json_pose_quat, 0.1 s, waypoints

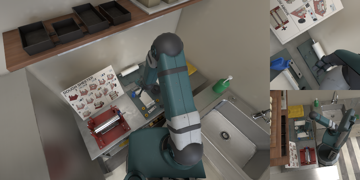R 536 127 168, 16 -26 -95, 78 62 -4, 71, tips 15 4 125, 23 90 126, 6 90 125. Base. Camera 9 173 971, 53 1 -85, 1 -100 0
{"arm": {"position": [0.536, 0.127, 0.168], "rotation": [0.132, 0.426, 0.891, -0.084], "gripper": 0.071, "thumb": [0.015, 0.004, 0.125], "index": [0.023, 0.090, 0.126], "middle": [0.006, 0.090, 0.125]}, "base": [0.000, 0.000, 0.000]}

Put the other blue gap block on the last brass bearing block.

{"arm": {"position": [0.531, 0.141, 0.156], "rotation": [0.188, 0.373, 0.905, -0.078], "thumb": [0.015, 0.006, 0.124]}, "base": [0.000, 0.000, -0.001]}
